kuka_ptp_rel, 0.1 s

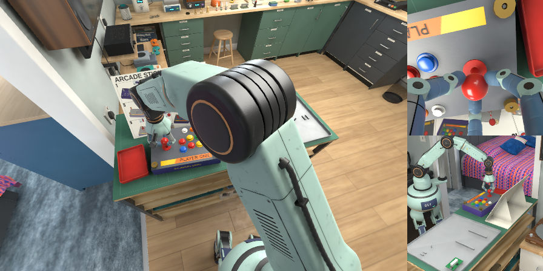R joints -48 38 82 -6 55 -16, 372 432 109, -1 0 -100, 39 92 0, 29, tips 0 -22 146, 19 11 146, -20 12 146. Torso joints 284. Base. Camera 43 219 673, 56 7 -83, 13 -99 0

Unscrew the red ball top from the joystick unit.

PTP_REL {A1 -0.02, A2 0.06, A3 -0.05, A4 -0.07, A5 0.06, A6 -12.98}
GRIP(13.9)
